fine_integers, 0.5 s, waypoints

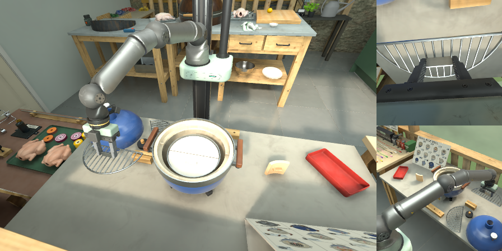R 797 -188 139, 27 0 -96, 0 100 0, 54. Base. Camera 1109 231 644, -70 -21 -68, -25 97 -4
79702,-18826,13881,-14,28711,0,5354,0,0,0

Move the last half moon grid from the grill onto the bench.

79737,-18841,5547,38,28812,33,4348,3,3,0
